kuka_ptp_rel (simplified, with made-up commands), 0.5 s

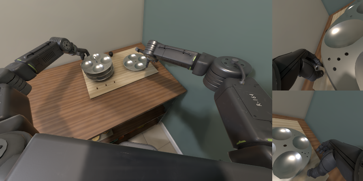R joints 83 12 -95 71 48 -72 97, 654 -9 50, 7 16 -98, 91 -41 0, 59, tips 13 4 105, 18 75 105, 3 76 105, -10 76 102, -23 77 91. L joints 69 58 -72 65 82 -48 -3, 636 430 38, 0 0 -100, -99 15 0, 12, tips 13 -27 104, 19 -50 105, 5 -53 105, -8 -34 49, -18 -33 44. Torso joints 665. Base. Camera 125 11 502, 55 7 -84, 13 -99 0

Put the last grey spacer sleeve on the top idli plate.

R: GRIP(59.3)
L: PTP_REL {A1 7.97, A2 2.16, A3 2.93, A4 5.53, A5 -1.53, A6 -11.40, A7 3.78}
L: GRIP(0.0)
L: SET_ring({ring_x -1.0, ring_y -0.9, ring_z -0.7})
L: SET_little({little_x -0.3, little_y -1.0, little_z -1.0})
